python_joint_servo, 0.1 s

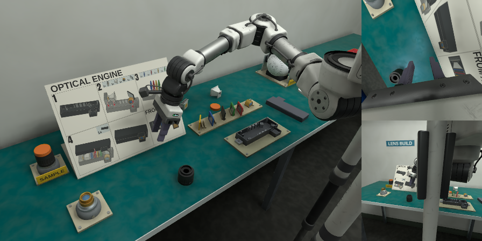R joints 38 102 -94 120 -89 64 24, 668 213 114, 16 26 -95, 86 -52 0, 40. Torso joints 610. Base. Camera 259 722 657, 43 -67 -60, -82 -57 5
arm.servo_j([0.670, 1.773, -1.644, 2.093, -1.559, 1.117, 0.416])
arm.gripper.move(0.040)
torso.move(0.610)
base.move(0.000, 0.000, 0.000)

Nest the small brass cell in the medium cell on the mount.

arm.servo_j([0.838, 1.772, -1.632, 2.193, -1.595, 1.076, 0.439])
